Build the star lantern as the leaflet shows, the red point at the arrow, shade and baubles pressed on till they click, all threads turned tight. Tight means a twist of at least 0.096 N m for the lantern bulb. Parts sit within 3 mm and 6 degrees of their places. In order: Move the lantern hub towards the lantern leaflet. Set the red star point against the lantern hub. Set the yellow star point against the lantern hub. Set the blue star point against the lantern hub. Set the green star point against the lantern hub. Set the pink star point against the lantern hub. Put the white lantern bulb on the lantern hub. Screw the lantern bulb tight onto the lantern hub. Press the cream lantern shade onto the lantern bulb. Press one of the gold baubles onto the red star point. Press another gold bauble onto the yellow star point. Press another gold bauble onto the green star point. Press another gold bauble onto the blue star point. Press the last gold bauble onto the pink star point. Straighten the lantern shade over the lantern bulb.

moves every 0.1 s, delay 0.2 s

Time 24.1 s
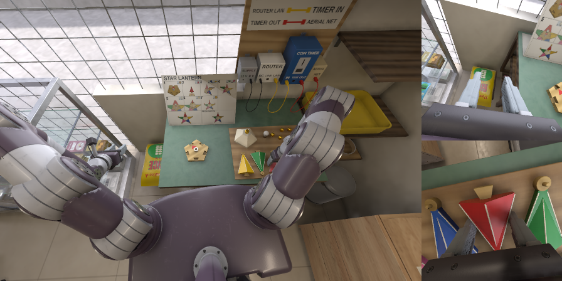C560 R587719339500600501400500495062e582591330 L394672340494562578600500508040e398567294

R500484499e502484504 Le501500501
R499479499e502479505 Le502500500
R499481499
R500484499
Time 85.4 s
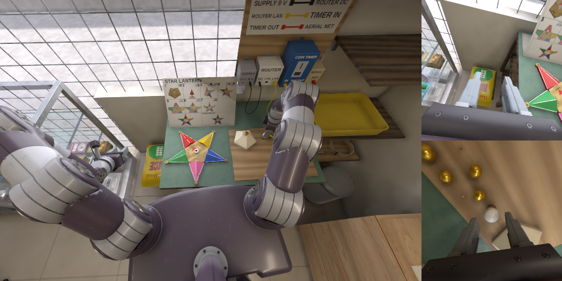C560 R581709383500600500466500406048e566596342 L394677340494562578600500508040e398572293

hold
hold
R500506499500500500496
R500513499
R500515500501500500496
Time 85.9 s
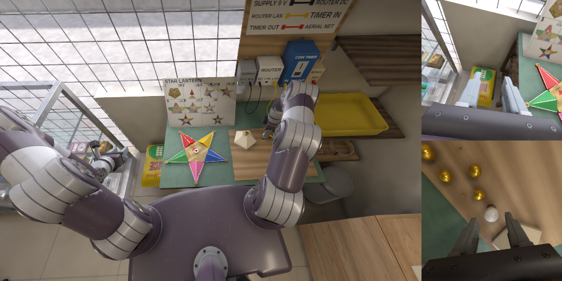C560 R580709383500600500466500406048e566596342 L394677340494562578600500508040e398572294

R500515500501500500496
R501512500
R500508499
R500503499
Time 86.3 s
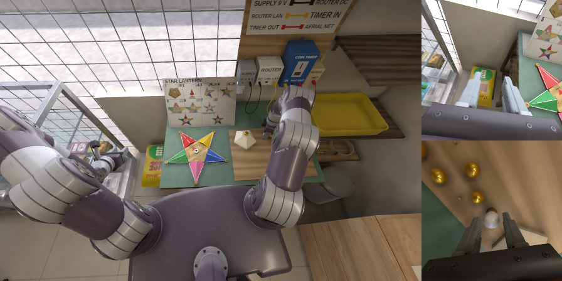C560 R580716383500600500466500406040e566602343 L394677340494562578600500508040e398572293

R500500499
R500499499500500499496
hold
R500499499500500500496
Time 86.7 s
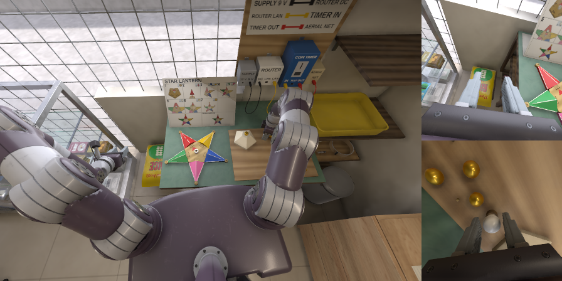C560 R580718383500600500466500406040e567604344 L394677340494562578600500508040e398572294

hold
R500499499500500500496
hold
R500499499500500500496
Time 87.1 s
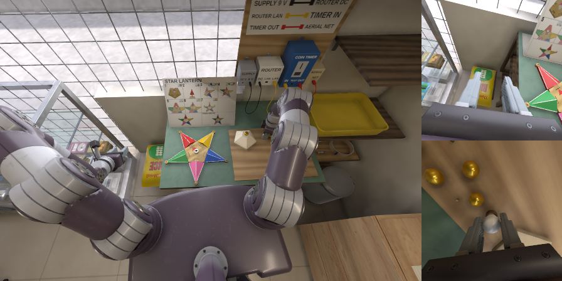C560 R580718383500600500466500406032e566604344 L394677340494562578600500508040e398572294

hold
hold
hold
R500489499
R500478499
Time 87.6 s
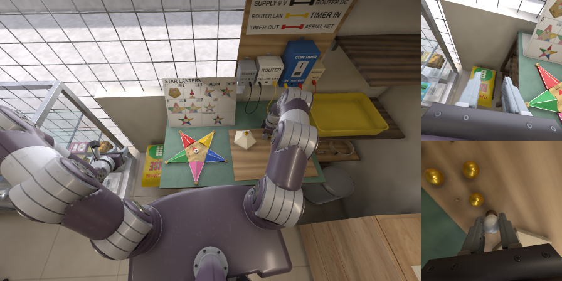C560 R580718383500600500466500406028e566604344 L394677340494562578600500508040e398572294

R499465498500499500500
R496456497500497500500
R485459494499492501500
R473468492499485501500
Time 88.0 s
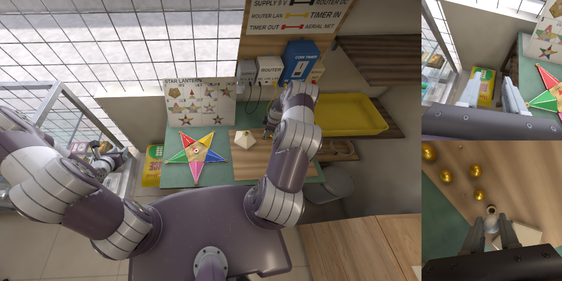C560 R580707383501600501467501406028e566596342 L394677340494562578600500508040e398572293

R460480490499477500500
R450490487499471500500
R445496485500467501500
R443498484500466501500
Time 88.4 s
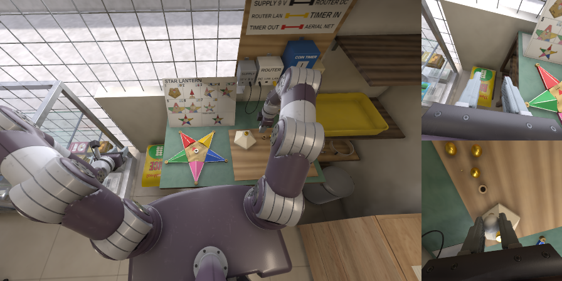C560 R566695380501600500494500400028e558582339 L394677340494562578600500508040e398572294

R443499485500465501500
R443501485500464501500
R444503485500464501500
R444505485499464501500
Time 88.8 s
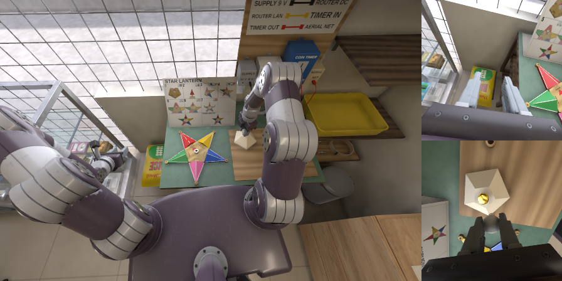C560 R541694374501600501546500411028e543576337 L394677340494562578600500508040e398572294

R443507485499464501500
R443509485500464501500
R444510485500464501500
R445511485500464501500
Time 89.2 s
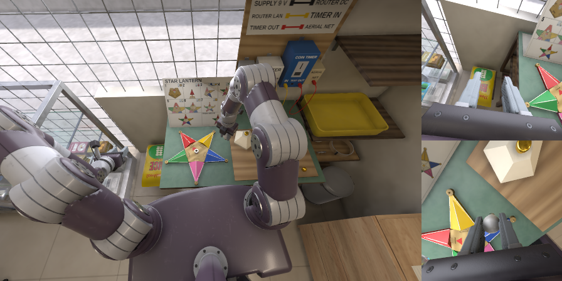C560 R516697367501600500586500448028e527577335 L394677340494562578600500508040e398572294

R446513486500465501500
R448514487500467501500
R457513489500473501500
R466512491500479501500
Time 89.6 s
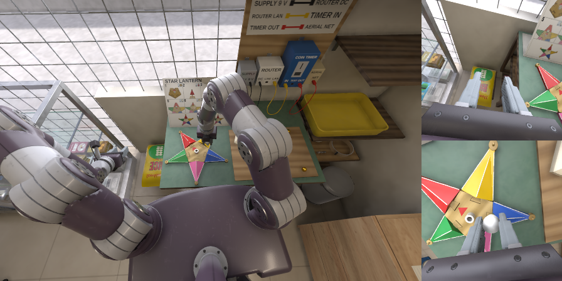C560 R492702361501600500600499500028e510582332 L394677340494562578600500508040e398572294

R479513493500487501500
R491514496500493501500
R498509499
R500503500
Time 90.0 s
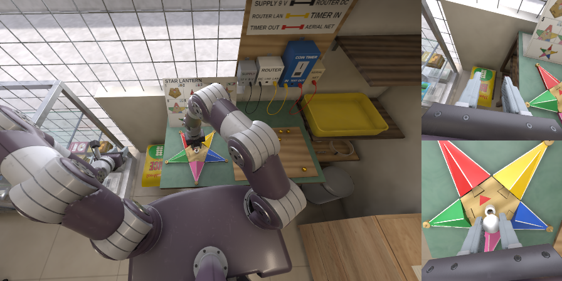C560 R479708358501600500596499526028e500589329 L394677340494562578600500508040e399572294

hold
hold
hold
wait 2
R502499499
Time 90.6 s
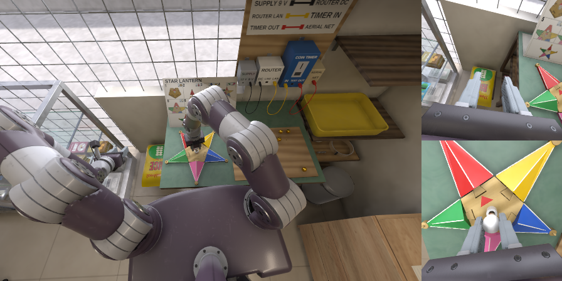C560 R479710358500600500596500528028e499591330 L394677340494562578600500508040e399572294

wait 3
R501500500
R500502499
R500503499
R501503499
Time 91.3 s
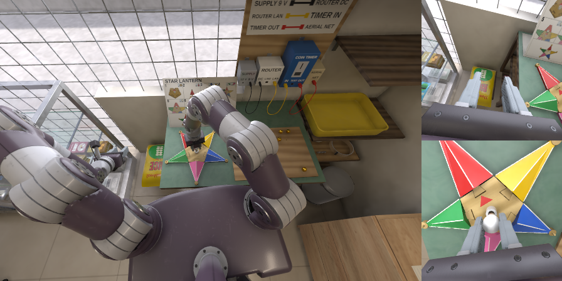C560 R479710358500600500596500528028e499591330 L394677340494562578600500508040e398572294

R501504499
R501504499
R501504499
R501503500
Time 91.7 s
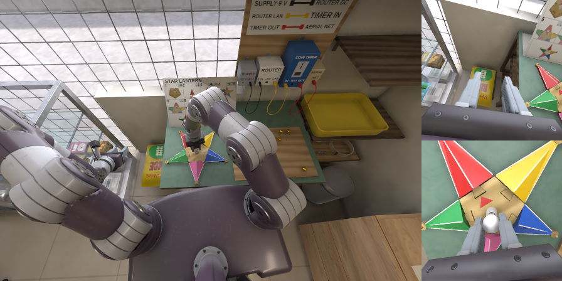C560 R479712358500600500596500528028e499593330 L394677340494562578600500508040e399572294

R501502500
hold
hold
R501501499500524500505
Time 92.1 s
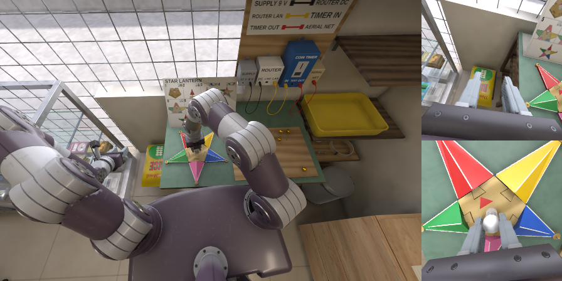C560 R479714358500600500596500528028e499594331 L394677340494562578600500508040e398572294

R501501499500548500500
R501501499500556500500
R502501499500557500500
R502501499500557500500
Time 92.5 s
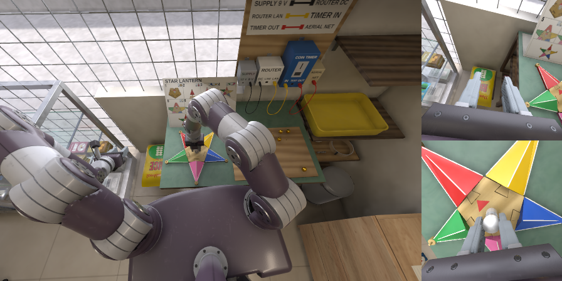C560 R479714358500600500600500492028e499594331 L394677340494562578600500508040e398572294

R502501499500557500500
R502501498500557500500
R502501498500557500500
R502501498500557501500
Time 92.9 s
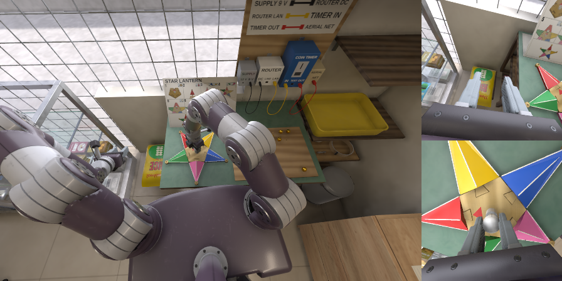C560 R479714358500600500558500419028e499595331 L394677340494562578600500508040e399572294

R501501498500557501500
R501501498500557500500
R502501498500556500500
R502501498500557500500
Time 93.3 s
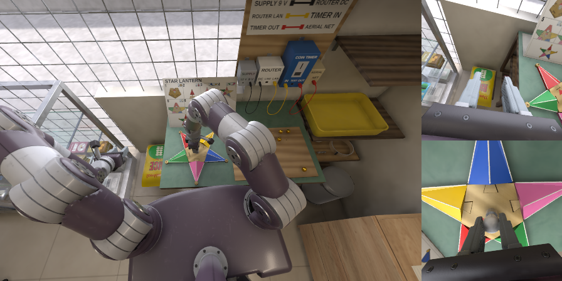C560 R479714358500600500474500403028e499595330 L394677340494562578600500508040e398572294

R501501498499557500500
R501501498499557501500
R501501499500557501500
R501501499500557501500
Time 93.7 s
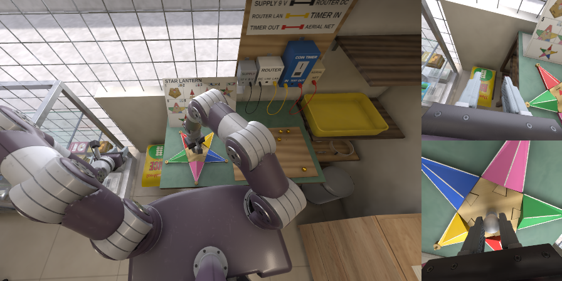C560 R479714358500600500410500457028e499595330 L394677340494562578600500508040e398572294

R501501499500556501500
R500501499500557501500
R500501499500557501500
R500501499500557501500
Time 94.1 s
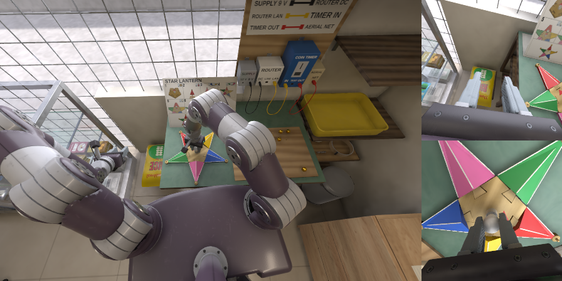C560 R479714358500600500409500541028e499595331 L394677340494562578600500508040e398572294

R500501499500557501500
R500501499500557501500
R500501500500557500500
R501501500500557500500
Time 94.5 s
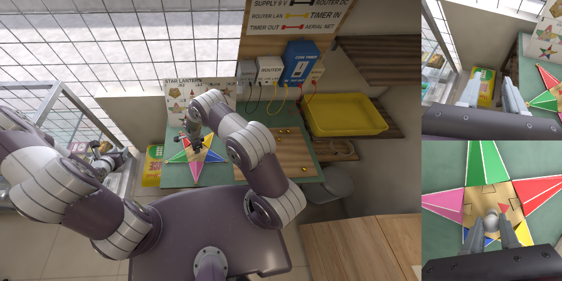C560 R479714358500600500474500597028e499595331 L394677340494562578600500508040e398572294

R501501499501553500510
R501501499501532500500
R501500500500507500500
R501498499500477500500
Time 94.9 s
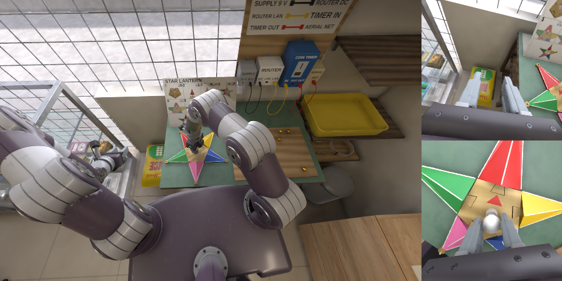C560 R479715358500600500556500583038e499595331 L394677340494562578600500508040e399572294

R501497499500453500500
R501498499500444500500
R501499500500443500500
R501499500500443500500
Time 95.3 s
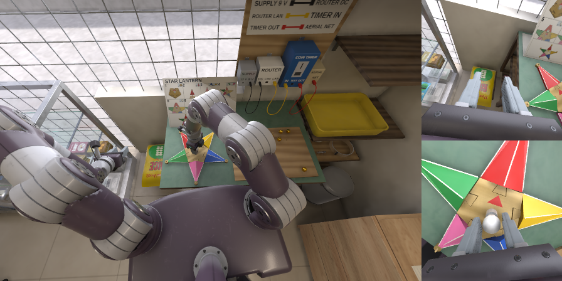C560 R479715358500600500531500595038e499595330 L394677340494562578600500508040e399572294

R501499499500443500500
R501499499500442500500
R501499499500443500500
R501499499500443500500
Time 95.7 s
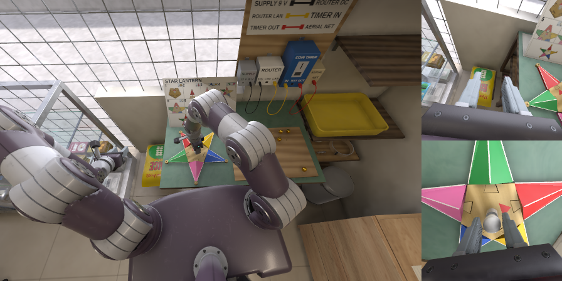C560 R479714358500600500445500584038e499595330 L394677340494562578600500508040e399572294

R501500499500443500500
R501500500500444500500
R501499500500443500500
R501499499500443500500
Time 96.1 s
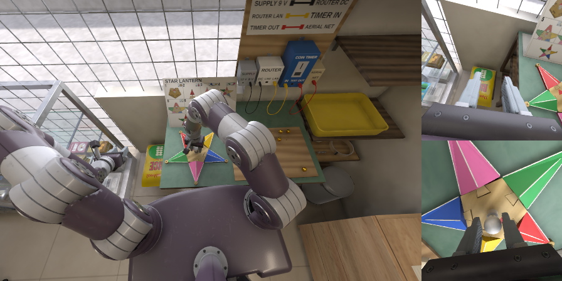C560 R479715358500600500401500511038e499595330 L394677340494562578600500508040e399572294

R501499499500443500500
R501499499500443500500
R501499500500443500500
R501499500500443500500
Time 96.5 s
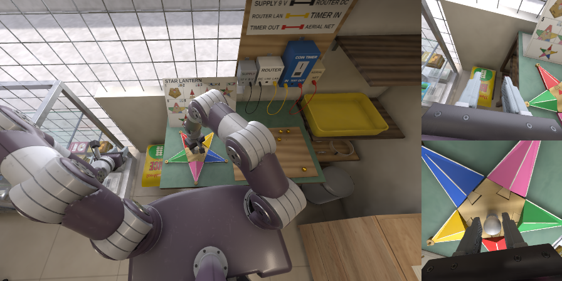C560 R479715358500600500429500430038e499595330 L394677340494562578600500508040e399572294

R501499499501443500500
R501499499501443500500
R501499499500443500500
R501499499500443500500
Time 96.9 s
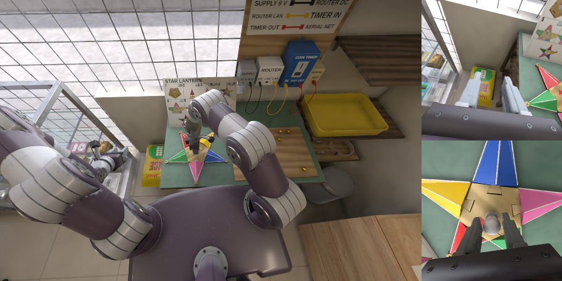C560 R479715358500600500509500400038e499595330 L394677340494562578600500508040e399572294

R501499500501443500500
R501499500501442500500
R501500499500443500500
R501500499500443500500
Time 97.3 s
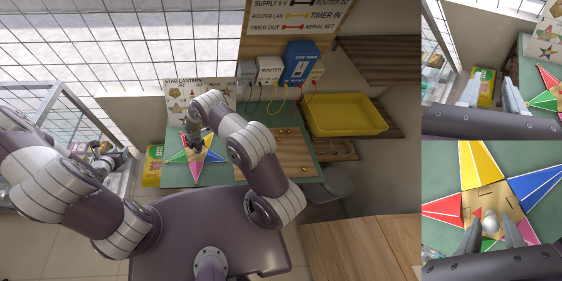C560 R479714358500600500583500444038e499595330 L394677340494562578600500508040e399572294

R501499499500447500500
R501499499500468500500
R501499499500489500500
hold
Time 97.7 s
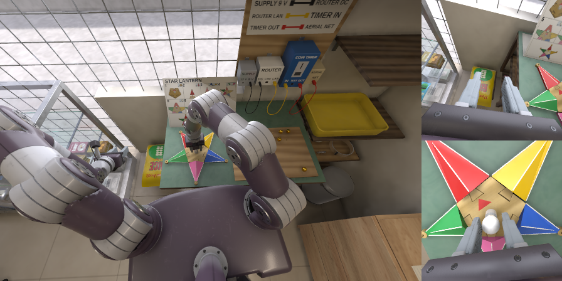C560 R479715358500600500596500527038e499595330 L394677340494562578600500508040e399572294

hold
R501499500500501501495
hold
R501499499500500500495
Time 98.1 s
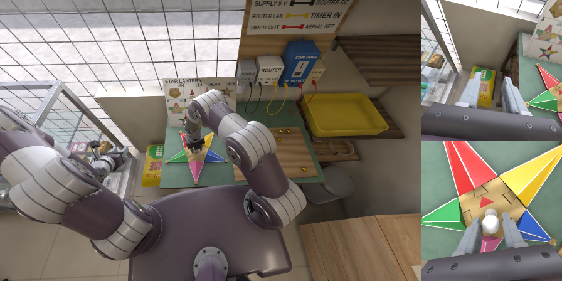C560 R479715358500600500593500536038e499595330 L394677340494562578600500508040e399572294

hold
R501499499501500500495
hold
R501500499500504500495
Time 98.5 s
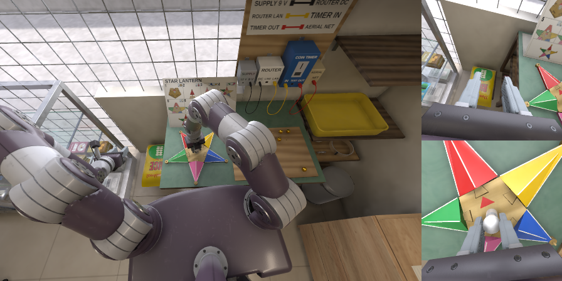C560 R479714358500600500593500536029e499595330 L394677340494562578600500508040e399572294

R501500500500525500500
R501501500500547500500
R501501500500555500500
R501501500500557501500
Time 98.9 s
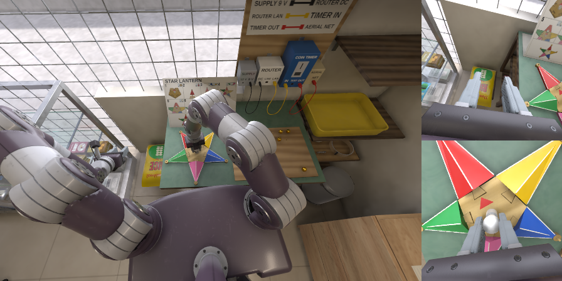C560 R479715358500600501598500519028e499595330 L394677340494562578600500508040e398572294

R501501500500557501500
R501501500500557500500
R501501499500557500500
R501501499500557501500
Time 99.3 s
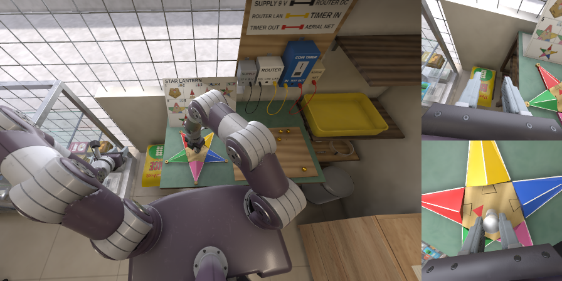C560 R479715358500600500578500438028e499595330 L394677340494562578600500508040e399572294

R501501499500558501500
R501501499500557501500
R501501499500557501500
R501501499499557500500
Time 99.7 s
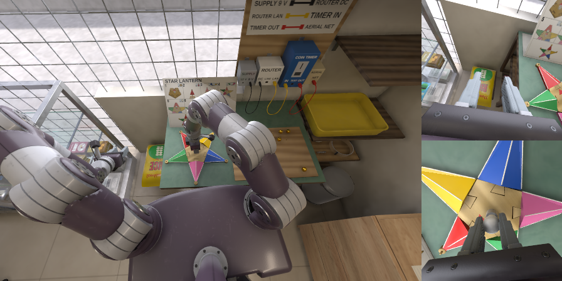C560 R479715358500600501501501400028e499595330 L394677340494562578600500508040e398572294

R501501499499558500500
R501501498500557501500
R501501498500557501500
R501501498499557501500
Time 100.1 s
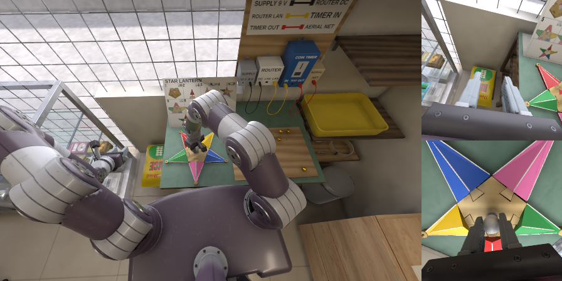C560 R479715358500600500423500436028e499596330 L394677340494562578600500508040e398572294

R501501498499557501500
R501501498500557501500
R501501499500558501500
R501501499500558501500
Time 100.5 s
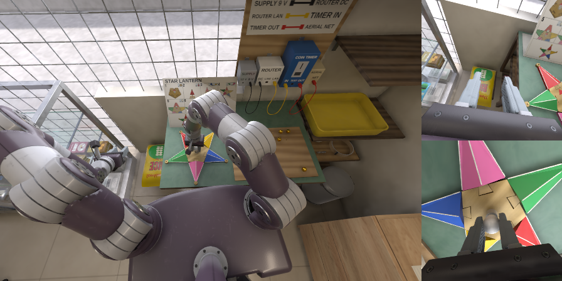C560 R479715358500600500402500519028e499596330 L394677340494562578600500508040e398572294

R501501499500557501500
R500501499500557501500
R500501499500557501500
R501501499500557501500
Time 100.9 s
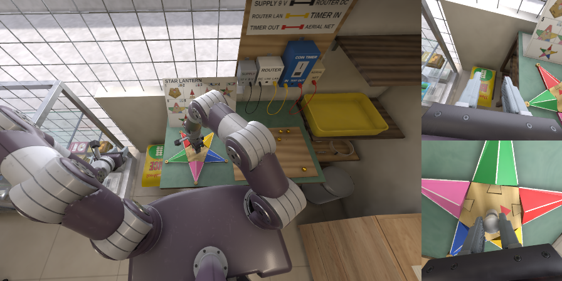C560 R479715358500600500453500588028e499596331 L394677340494562578600500508040e398572294

R501501499500558500500
R501501499500553500510
R501501499500532500500
R501500499500507500500
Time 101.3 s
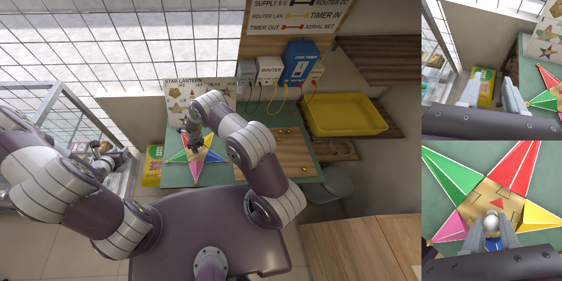C560 R479715358500600500539500592028e499596331 L394677340494562578600500508040e398572294

R501498499501479500500
R501498499501456500500
R501498499500447500500
R501499500500446500500
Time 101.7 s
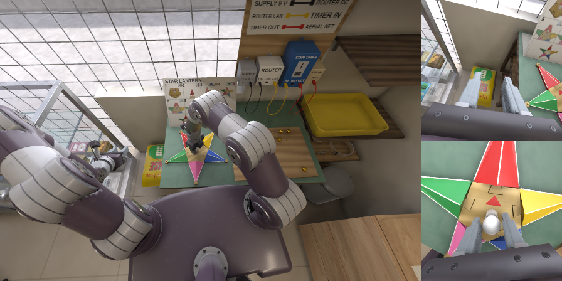C560 R479715358500600500551500586038e499596330 L394677340494562578600500508040e399572294

R501499500500447500500
R501499499500447500500
R501499499500446500500
R501499499500447500500
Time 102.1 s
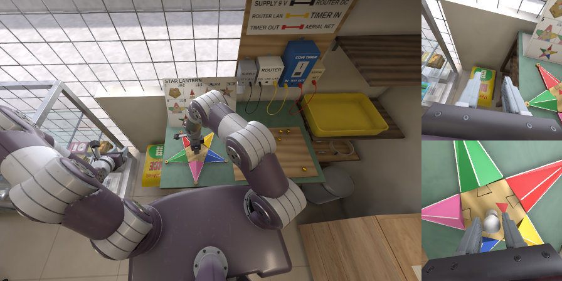C560 R479715358500600500472500596038e499596330 L394677340494562578600500508040e399572294

R501499499500447500500
R501499500501446500500
R501500500501446500500
R501500499500447500500
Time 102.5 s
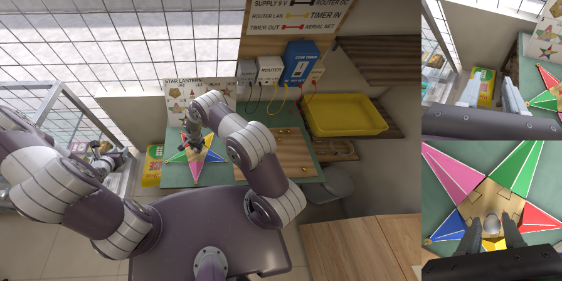C560 R479715358500600500410500544038e499596330 L394677340494562578600500508040e399572294

R501499499500447500500
R501499500500446500500
R501499499500446500500
R501499499501446500500
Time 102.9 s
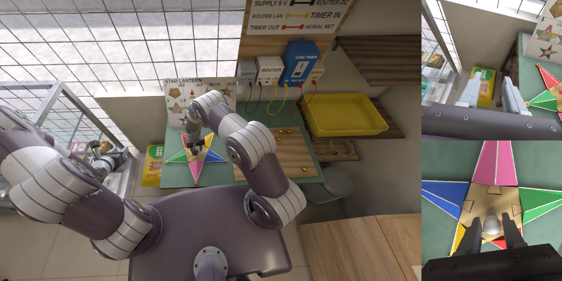C560 R479715358499600500407499463038e499596330 L394677340494562578600500508040e399572294

R501499500501447500500
R501499500501447499500
R501499499501446499500
R501499499500446500500
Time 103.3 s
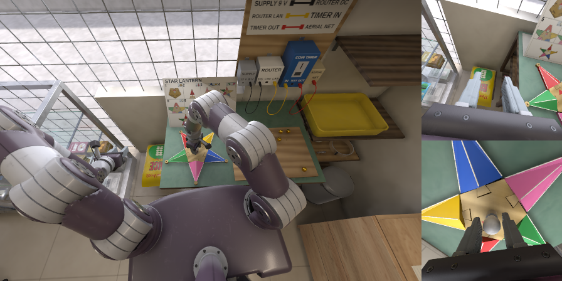C560 R479715358499600500464500407038e499596330 L394677340494562578600500508040e399572294

R501499499500446500500
R501499500500447500500
R501499499500447500500
R501499499501447500500
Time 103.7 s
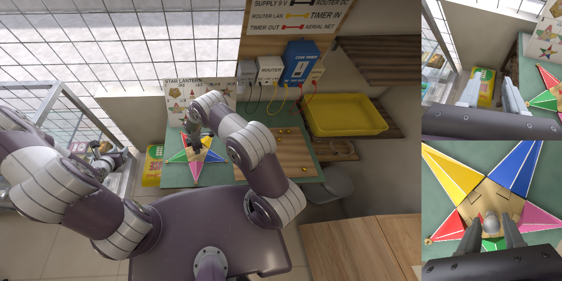C560 R479715358500600500546500411038e499596330 L394677340494562578600500508040e399572294

R501499499501447500500
R501499500500450500500
R501499500500469500500
hold
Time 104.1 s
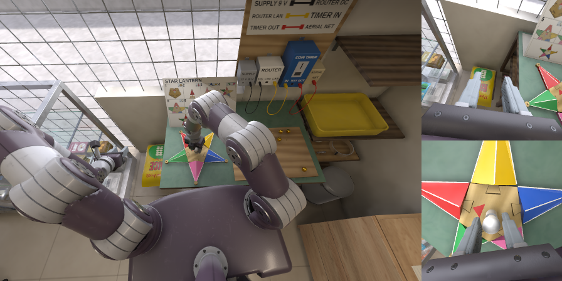C560 R479715358500600501596500473038e499596330 L394677340494562578600500508040e398572294

hold
hold
R501500499500500500495
hold
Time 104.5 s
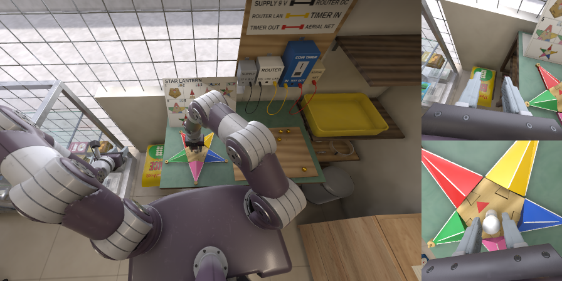C560 R479715358500600500600500500038e499596330 L394677340494562578600500508040e399572294

R501499499500500500495
hold
R501499499500500501495
hold
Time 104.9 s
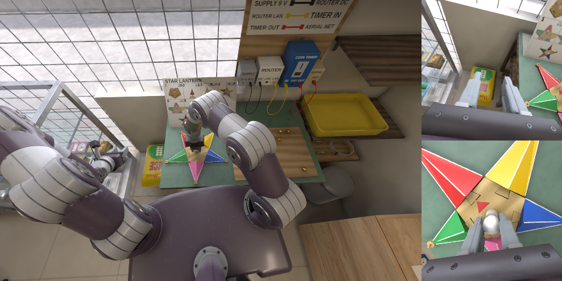C560 R479715358500600500600500501029e499596330 L394677340494562578600500508040e399572294

R501499499500513500495
R501500499500536500500
R500500499500551500500
R500500499500555500500
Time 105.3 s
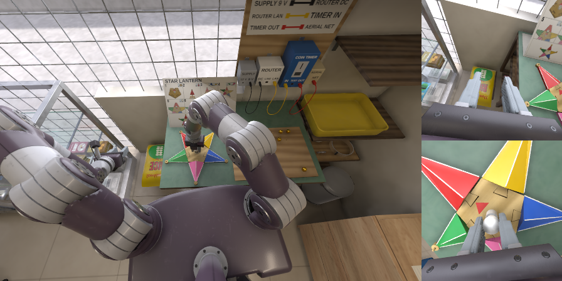C560 R479715358500600500599500484028e499596330 L394677340494562578600500508040e398572294

R501500499500556501500
R501500499500556501500
R501500499500556500500
R501500499500556500500
